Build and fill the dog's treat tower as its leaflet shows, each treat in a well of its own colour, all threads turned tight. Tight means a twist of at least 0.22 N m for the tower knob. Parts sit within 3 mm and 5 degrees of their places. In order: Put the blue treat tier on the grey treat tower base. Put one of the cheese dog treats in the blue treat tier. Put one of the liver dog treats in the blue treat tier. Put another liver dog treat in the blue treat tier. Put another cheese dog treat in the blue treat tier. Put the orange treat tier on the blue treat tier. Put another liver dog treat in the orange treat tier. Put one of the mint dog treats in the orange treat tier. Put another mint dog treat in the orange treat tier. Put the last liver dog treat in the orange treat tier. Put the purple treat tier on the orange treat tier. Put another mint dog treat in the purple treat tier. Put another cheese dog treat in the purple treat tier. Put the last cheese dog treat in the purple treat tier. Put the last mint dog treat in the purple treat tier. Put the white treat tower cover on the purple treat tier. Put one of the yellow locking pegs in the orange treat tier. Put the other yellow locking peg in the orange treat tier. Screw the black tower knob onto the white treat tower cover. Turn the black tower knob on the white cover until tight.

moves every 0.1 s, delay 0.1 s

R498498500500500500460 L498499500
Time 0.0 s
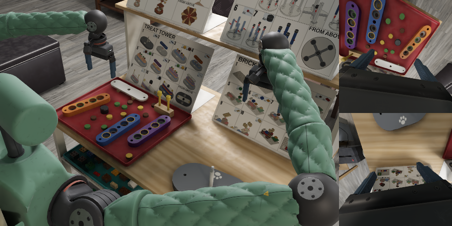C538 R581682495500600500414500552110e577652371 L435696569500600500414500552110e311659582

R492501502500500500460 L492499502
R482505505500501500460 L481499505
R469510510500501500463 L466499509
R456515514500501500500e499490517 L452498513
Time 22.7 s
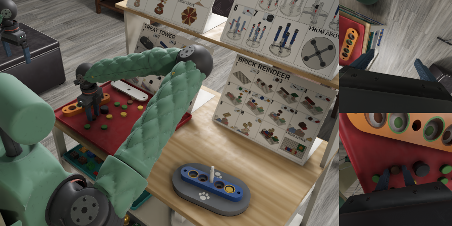C538 R423746559500600500549500587035e524644498 L342696596500600500414500552110e243695542

hold
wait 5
R501498498
hold
hold
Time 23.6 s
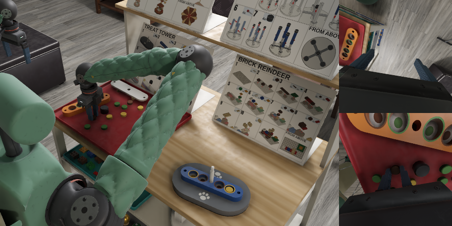C538 R423746559500600499549500587025e524644498 L342696596500600500414500552110e243695542

hold
R500491498
R502484497e499494498
R510482491
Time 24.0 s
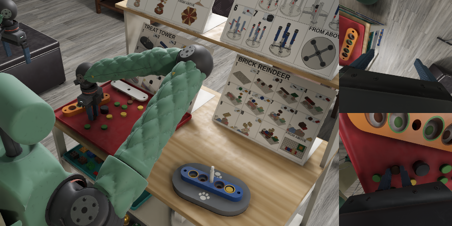C538 R423745559500600499549500587025e524644498 L342696596500600500414500552110e243695542

R519484483
R531485474
R539485468
R543486464e536495462
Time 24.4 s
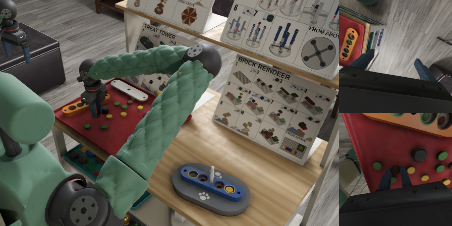C538 R430738553500600500549500587025e531640490 L342696596500600500414500552110e243695542

R542486463e534495460
R543486463e535497457
R543486464e534500456
R543487464e533503454
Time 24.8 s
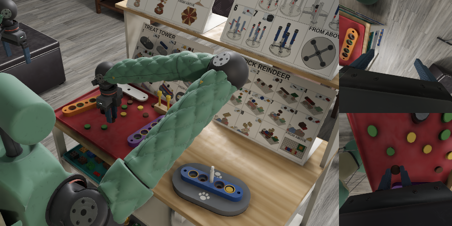C538 R448733538500600500549500587025e548637470 L342696596500600500414500552110e243695541

R542487464e532504452
R543486463e531506449
R543486464e529508448
R543486464e527510445
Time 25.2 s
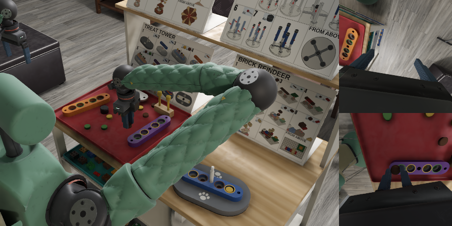C538 R467727523500600500549500587025e562638447 L343696596500600500414500552110e243695541

R544486463e525512442
R542487464e523515443
R542487465e520517443
R543487464e517520441
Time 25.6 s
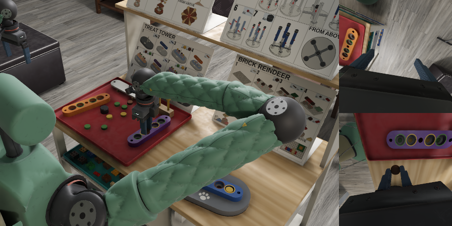C538 R485722508500600500549500587025e574643421 L342696595500600500414500552110e243695541

R544486463e515523438
R544486463e512526439
R543486465e509527442
R543487465e506529444
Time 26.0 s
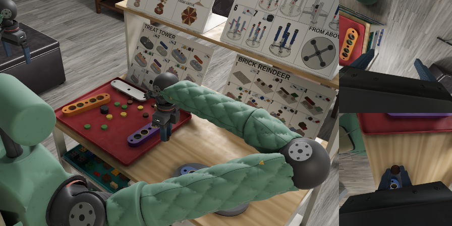C538 R504717493500600500549500587025e580653393 L342696595500600500414500552110e243695541

R543487464e503532446
R543486463e501535447
R543486464e499536451
R544486464500499500500e496536453
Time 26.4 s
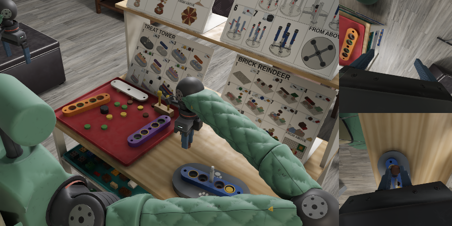C538 R522711478500600500549500587025e582667368 L342696596500600500414500552110e243695541

R544488464
R541490466
R536497471
R525512480
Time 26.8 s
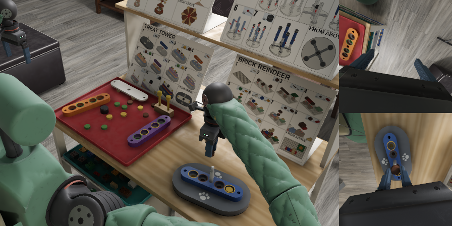C538 R540707463499600501549500587025e579684348 L343696595500600500414500552110e243695541

R514530488
R506543495
R502547498
R500537499
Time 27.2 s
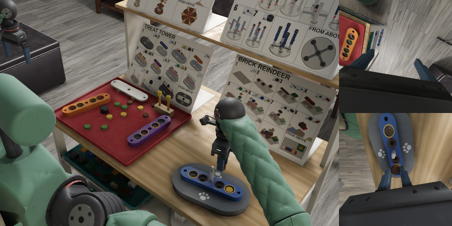C538 R547718458500600500549500587025e577695340 L343696596500600500414500552110e243695541

R500525499
R499513499
hold
hold
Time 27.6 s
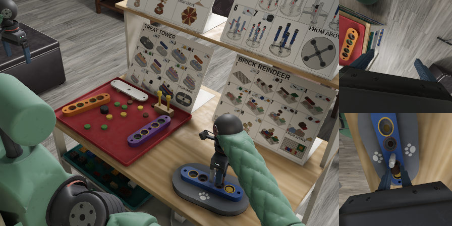C538 R547730458500600500549500587025e576699337 L343696595500600500414500552110e243695541

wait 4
R500499500
hold
hold
hold
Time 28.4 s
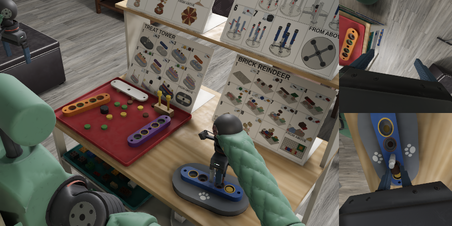C538 R547730458500600500549500587025e576699338 L343696596500600500414500552110e243695541

R499506499
R499513499
R500515499
R500512499500500500510
